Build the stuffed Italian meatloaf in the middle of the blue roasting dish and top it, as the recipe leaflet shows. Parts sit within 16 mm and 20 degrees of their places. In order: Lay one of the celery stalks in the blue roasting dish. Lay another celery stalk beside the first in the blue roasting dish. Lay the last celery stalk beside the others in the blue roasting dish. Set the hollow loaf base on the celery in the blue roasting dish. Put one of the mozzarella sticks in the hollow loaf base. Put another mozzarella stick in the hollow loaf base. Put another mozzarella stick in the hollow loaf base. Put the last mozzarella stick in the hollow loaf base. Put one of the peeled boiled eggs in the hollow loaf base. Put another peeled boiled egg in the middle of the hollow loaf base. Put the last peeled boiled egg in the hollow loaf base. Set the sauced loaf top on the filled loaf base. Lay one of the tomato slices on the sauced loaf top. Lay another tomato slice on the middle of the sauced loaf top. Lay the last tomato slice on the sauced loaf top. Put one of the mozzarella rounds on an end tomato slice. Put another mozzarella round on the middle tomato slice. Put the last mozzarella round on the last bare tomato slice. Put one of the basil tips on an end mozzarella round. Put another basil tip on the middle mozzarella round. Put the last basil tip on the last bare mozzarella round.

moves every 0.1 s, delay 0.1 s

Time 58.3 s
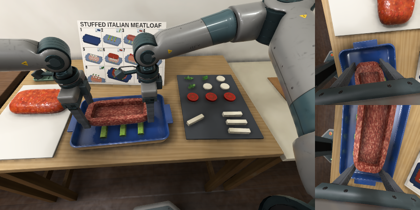C550 R496624347500600500490500599088e579538351 L437624341500600500489500599092e365537299 E491549

hold
R498498498 L503498499
R498499498 L503499499
R498502498 L503502500
R498504499 L503504500
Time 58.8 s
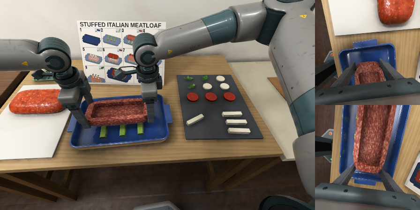C550 R496624347500600500490500599088e579538351 L437624341500600500489500599092e365537299 E491549

R498508499 L503508500
R499511499 L503511499
R499513499 L504513499
R499513498 L504513499
R499512498 L503511499
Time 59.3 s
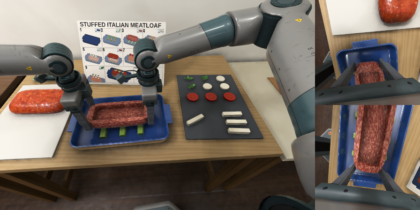C550 R496628347500600500490500599088e578541352 L437628341500600500489500599092e366540300 E491549

R498509498 L503509500
R498506498 L503506499
R498503499 L503503499
R498501499
R498500499500499500540 L503500499501500499536
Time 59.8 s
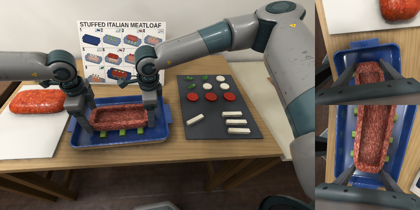C550 R496633347500600500490500599088e578544352 L437633341499600500489500599092e366542301 E491549

R500500499 L502500499
R501500499 L500500499
R504499500 L497500499
R505498499 L497499499
R504498499 L497498499
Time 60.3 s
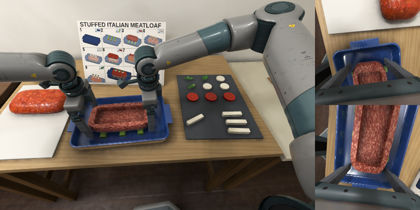C550 R496633348501600500489500599128e578544352 L437633341500600501489499599128e365543300 E491549

R503498499 L498497499
R502498499
hold
hold
hold
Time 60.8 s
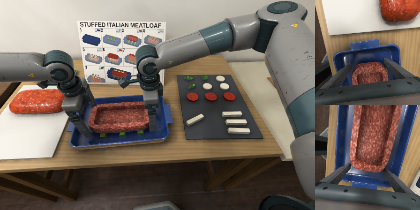C550 R497633348500600500489500599128e579544352 L436633341500600501489499599128e364543300 E491549

R501487499501501501500 L501487499499500501500
R504476499 L502474499
R513468501500499501500 L502460499e503476498
R525469502500495500460 L502455498
R536472504500489500460e536483489 L502464499500501500500
R542476504500485500460 L501478499
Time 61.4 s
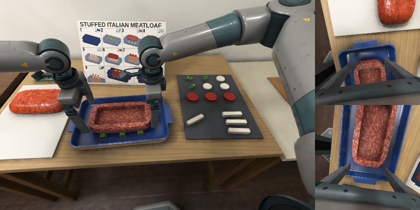C550 R500625348500600501488499599126e584539351 L436623341500600500489500599128e365537299 E491549

R540482505500485500460
R533488504500488500460
R521493502500493499474
hold
hold
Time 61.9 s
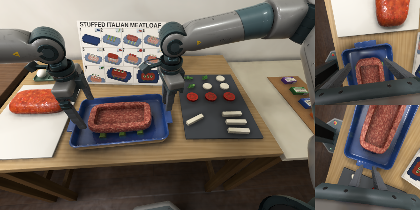C550 R514618350499600501471499596030e598535346 L436617341500600500490500599128e364534298 E491549

hold
R501499499500500500500
hold
B500503496
R500500499 B502514483
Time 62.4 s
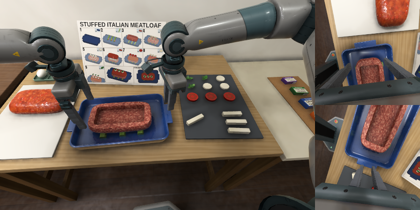C550 R515618350500600501470499595030e598535346 L436618341500600500490500599128e365534298 E491549

B504528466
B506542450
L496501499 B508551440
B509557433
B509557432
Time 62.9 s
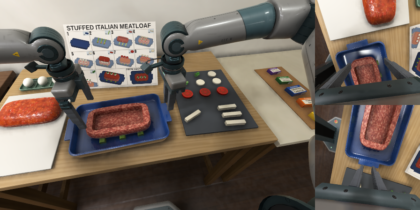C550 R514618350500600501470499595030e597535346 L435617341500600500490500599128e364534298 E491549

B508552437
B507542448
B505530463
B502516481
hold
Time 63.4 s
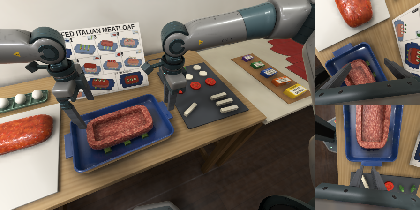C550 R515618350500600501470499595030e600535346 L436618341500600500490500599128e366534298 E491549

hold
R502498499
hold
hold
hold
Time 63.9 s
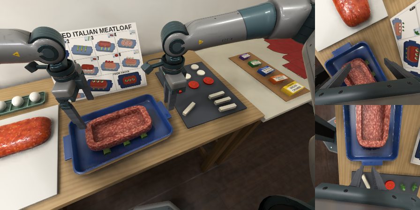C550 R515618350500600501470499595030e598535346 L436617341500600500490500599128e364534298 E491549

hold
hold
hold
hold
R510500502500493500500 L496493501500492500500
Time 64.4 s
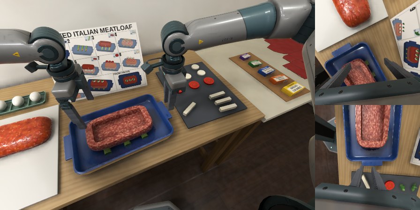C550 R515618350500600501470499595030e598535346 L436618341500600500490500599128e364534298 E491549

R521502506500486500500 L490487503500483500460
R535508511500479500500 L482484506500476500460
R545515515500476500500 L476486508500474500460
R551521517500474500500 L468489512500473500466
R551524517500474500500e541518481 L463492515500473500500
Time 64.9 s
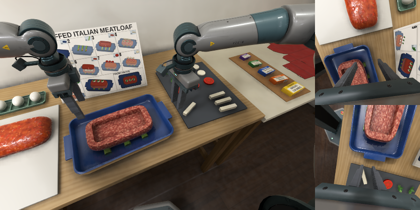C550 R525621354500600500450500587030e607538343 L430613343500600500466500594064e362533295 E491549

R543524514500474499500 L459494515500473500500
R532521510501477499500 L457496515500473501500
R519514506501483499500 L456498515500473501500e490501486
R510507502 L456499516500473501500e492500488
L456499516501473501500
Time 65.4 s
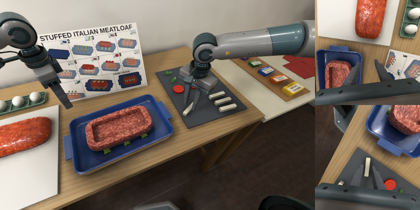C550 R539629359500600500426500567030e619544337 L414612350500600499434501575054e357533288 E491549

L457498516501473501500
L457498516501473501500
L457499516500473500500
L457499516500474500500
L457499516500474500500
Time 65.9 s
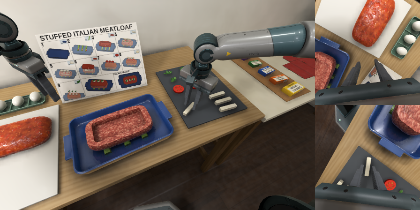C550 R540629359500600501425500566030e620545337 L397612356500600499411501546054e354534284 E491549

L457500516501473501500
L457501516501473501500
L457502516501473501500e501502503
L458503515500473501500e503502506
L462505514500473501500e504502507
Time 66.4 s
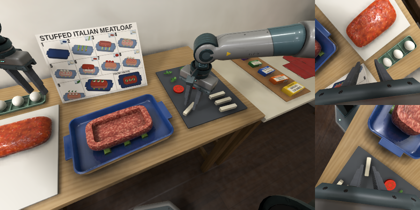C550 R540629359500600501425500566030e620545337 L379612363501600500401501510054e353536282 E491549

L467508512500473501500
L475511509501473501500
L482513506501475501500
L490510503501482501500
hold
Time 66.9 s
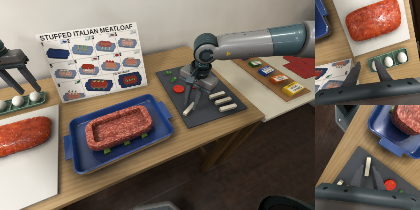C550 R540629359500600501425500566030e620545336 L368616367500600500403500474054e353537284 E491549

L499501500500496500500
hold
hold
L501499499
R500502500
R500506501499499500500
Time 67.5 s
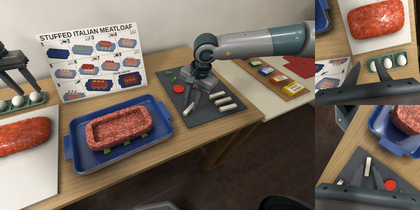C550 R540629359500600501425500566030e620545336 L367617368500600500405500468054e354538284 E491549

R500509501
R501511501
R501510500
hold
hold
